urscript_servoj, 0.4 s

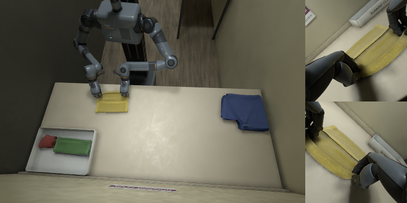R joints 5 39 -36 124 14 -68 35, 491 -137 18, 2 2 -100, 96 28 2, 0, tips 18 41 121, 24 58 125, 6 58 124, -13 53 121. L joints 36 48 -76 126 6 -85 94, 451 63 18, 2 0 -100, -100 -9 -2, 0, tips 18 -44 120, 25 -60 124, 6 -59 124, -13 -55 121. Torso joints 642. Base. Camera 964 430 1196, -37 -10 -92, -18 98 -4
servoj([0.0809, 0.6808, -0.6271, 2.1605, 0.2365, -1.1859, 0.6190]) # right
rq_move(254) # right
set_thumb([0.018, 0.041, 0.121]) # right
set_index([0.024, 0.058, 0.125]) # right
set_middle([0.006, 0.058, 0.124]) # right
set_ring([-0.013, 0.053, 0.121]) # right
servoj([0.6224, 0.8435, -1.3263, 2.2073, 0.1114, -1.4872, 1.6320]) # left
rq_move(255) # left
set_thumb([0.018, -0.044, 0.120]) # left
set_index([0.025, -0.060, 0.124]) # left
set_middle([0.006, -0.059, 0.124]) # left
set_ring([-0.013, -0.055, 0.121]) # left
set_torso([0.642])
set_base([0.000, 0.000, 0.0000])

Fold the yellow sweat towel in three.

servoj([0.1235, 0.6771, -0.6167, 2.1701, 0.2884, -1.2686, 0.6204]) # right
rq_move(255) # right
set_thumb([0.020, 0.061, 0.113]) # right
set_index([0.023, 0.041, 0.118]) # right
set_middle([0.006, 0.051, 0.121]) # right
servoj([0.6387, 0.8445, -1.2855, 2.2219, 0.1963, -1.5154, 1.6045]) # left
set_thumb([0.020, -0.062, 0.112]) # left
set_index([0.024, -0.045, 0.118]) # left
set_middle([0.006, -0.052, 0.121]) # left
set_ring([-0.013, -0.054, 0.121]) # left
set_base([0.000, 0.000, -0.0003])
